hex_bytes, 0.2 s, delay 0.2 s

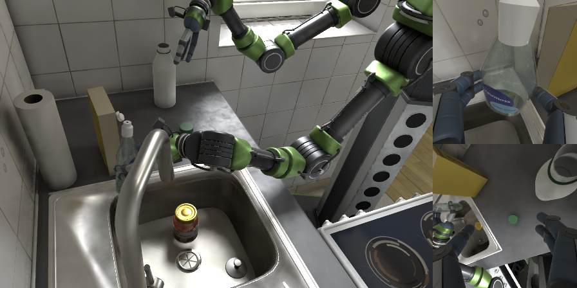R -70 452 906, -29 90 -32, 13 37 92, 106, tips 0 -62 145, 12 61 147, -12 61 146. L -176 560 553, -93 32 -17, -10 22 97, 65, tips 0 41 144, 12 -41 147, -12 -42 147. Camera 1675, 5 66 75, 100 -8 0

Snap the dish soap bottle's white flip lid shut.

8A372E88F8177F17902728008008008008008008008008007D79B77656BB8037D1990800800800800800800800800800
